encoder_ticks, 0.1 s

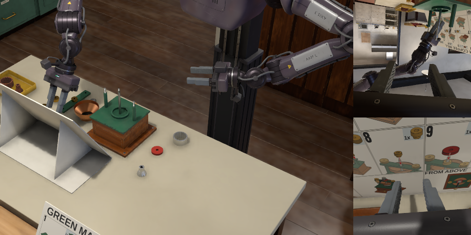R joints 87 47 -113 89 -40 -19 -58, 617 -231 124, 49 6 -87, 11 -99 0, 34. L joints 51 84 -126 136 31 20 32, 283 80 229, 48 -87 -12, 88 48 0, 53. Torso joints 815. Base. Camera 1402 938 1200, -60 -49 -63, -65 76 3
3041,2577,759,3066,1598,1835,1387,34,2623,3008,616,3600,2397,2279,2417,53,815,0,0,2048

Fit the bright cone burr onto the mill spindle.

3024,2488,784,3055,1560,1793,1458,34,2623,3010,617,3601,2396,2279,2417,53,814,0,0,2048
